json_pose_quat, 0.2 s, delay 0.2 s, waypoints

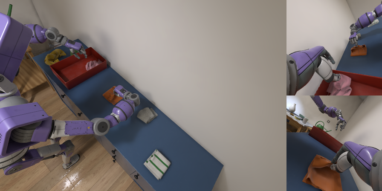R 581 -157 57, 2 48 -87, 4 87 48, 0, tips 14 37 124, 18 52 126, 6 45 63, -10 43 56. L 550 172 203, 20 -24 -95, -61 73 -32, 25, tips 15 -19 124, 15 -75 125, 6 -43 74, -10 -40 66. Base. Camera 180 -614 1000, 49 26 -83, 67 -73 16
{"right": {"position": [0.581, -0.157, 0.057], "rotation": [0.005, 0.019, 0.968, 0.250], "gripper": 0.000, "thumb": [0.014, 0.037, 0.124], "index": [0.018, 0.052, 0.126], "middle": [0.006, 0.045, 0.063], "ring": [-0.010, 0.043, 0.056]}, "left": {"position": [0.550, 0.172, 0.203], "rotation": [0.053, -0.336, 0.928, -0.150], "gripper": 0.025, "thumb": [0.015, -0.019, 0.124], "index": [0.015, -0.075, 0.125], "middle": [0.006, -0.043, 0.074], "ring": [-0.010, -0.040, 0.066]}, "base": [0.000, 0.000, 0.000]}

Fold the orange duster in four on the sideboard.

{"right": {"position": [0.581, -0.164, 0.037], "rotation": [0.005, 0.019, 0.967, 0.254], "thumb": [0.016, 0.053, 0.118], "index": [0.020, 0.035, 0.118]}, "left": {"position": [0.550, 0.173, 0.203], "rotation": [0.056, -0.342, 0.927, -0.146], "gripper": 0.026, "index": [0.015, -0.074, 0.125], "middle": [0.006, -0.044, 0.075]}}
